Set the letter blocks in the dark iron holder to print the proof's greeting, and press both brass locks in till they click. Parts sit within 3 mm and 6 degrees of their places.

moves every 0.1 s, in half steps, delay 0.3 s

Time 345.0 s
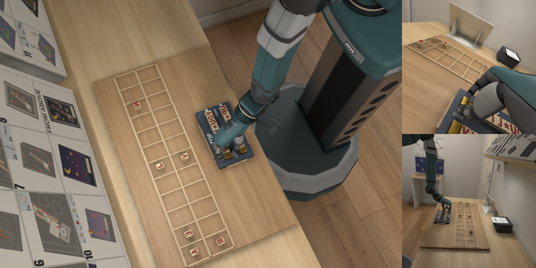C567 R525790356509596474406500465008t515531625i515563626m506544571e550653386

Rt500497500i500503500m500500501
Rt500494500i500505500
Rt500493500i500506500m500500501
Rt500494500m500500502
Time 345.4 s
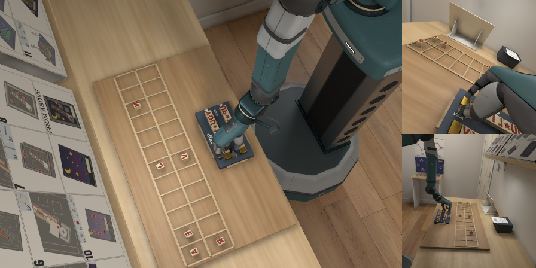C567 R525791356509596474406500465009t515530625i515563626m506544570e550653386

Rt500496500i500502500
Rm500500502
hold
hold
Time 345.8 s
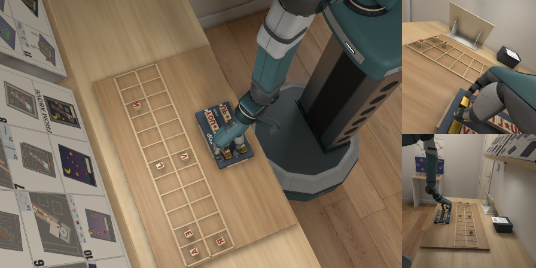C567 R525791356509596474406500465018t515524624i515569626m506544572e550653386

R500486500502498501500
R500474500506492502500t500505500i500493500
R501476498513482506500
R500484494520470508500t500505500i500493499
R499490491524464512500t500505500i500492499
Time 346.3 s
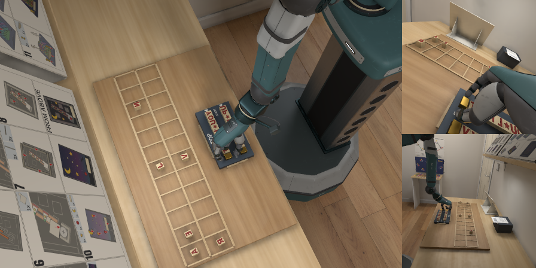C567 R525790356509596475406500465020t515522624i515569626m506544574e550652386

R498492493523462513500t500504500
R499496496517468512500t500504500
R499498496512478510500t500505500i501496500
R499500496506488506500t500505500i501496500
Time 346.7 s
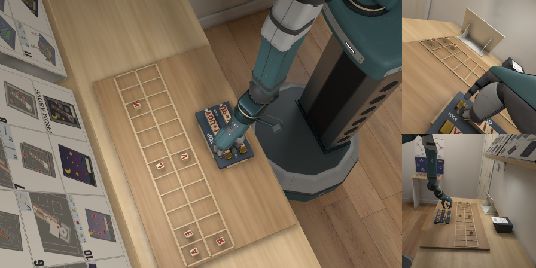C567 R525786355506599489415500447009t515528624i515561625m506544574e553647387

Rt500505500i501496500
R500506500t500505500i500496500
R500512500500500500500t500505500i500497500
R500514500t500505500
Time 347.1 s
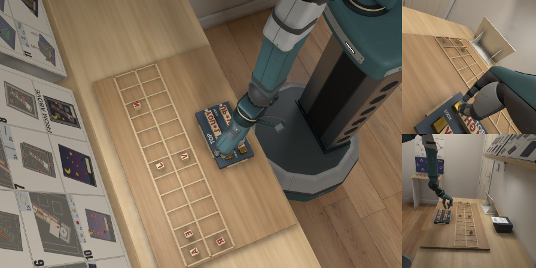C567 R524785355500600500425500433001t515534625i517555625m506544574e554646387

R500510500t500505500
R500508500t500506498i501494498
R500512500t501511496i502489496m500500497
R500516500t501514494i503485494
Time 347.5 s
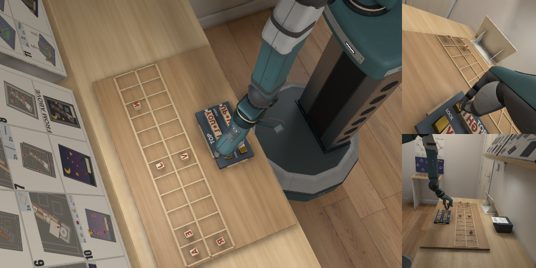C567 R524787355500600500426500433000t515539625i517552626m506544574e553648386

R500518500m500500497
R500520500m500500497
R500522500m500500497
Rm500500497
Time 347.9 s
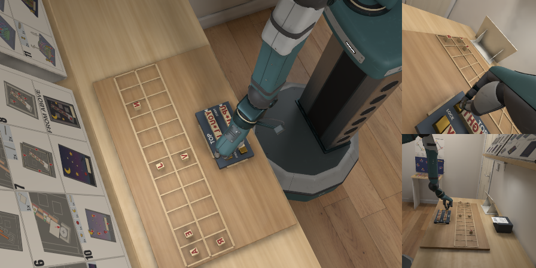C567 R525788355500600500426500433000t515541624i518550625m506544572e553648386

Rm500500497
R497512501m500500497
R497502501m500500497
R499492502m500500497
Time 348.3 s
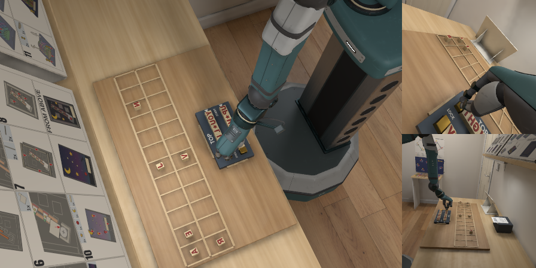C567 R525788355500600500426500433000t515541624i522549625m506544568e553649385

R499482502
R500484500m500501498
R500494500
hold
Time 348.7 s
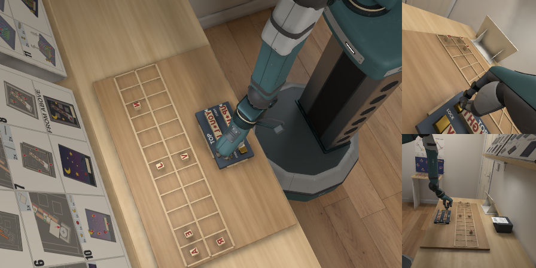C567 R525787355500600500426500433000t515541624i522549625m506544564e554648386

hold
R520496508500498500500
R543494517500496500500
R552498520500496500500t500505498i496496498m500501498
